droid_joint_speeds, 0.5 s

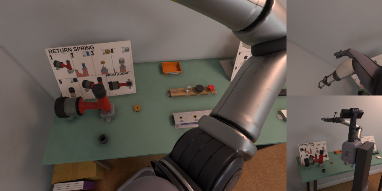R joints 154 69 64 118 73 38 -26, 503 -129 653, 55 83 10, 82 -51 -26, 81, tips 13 -11 103, 20 89 104, 5 90 105, -8 34 56. Torso joints 836. Base. Head -37 57. Camera 106 -45 715, 44 -33 -84, -60 -80 0

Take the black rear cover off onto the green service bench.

[-0.11, 0.02, -0.24, 0.29, -0.33, 0.29, 0.01, 0.00, 0.000, 0.006, 0.002, 0.000, -0.004, 0.002, 0.000, -0.004, 0.000, 0.000, 0.000, 0.000, 0.000, 0.000, 0.000, 0.000, 0.00, 0.00]
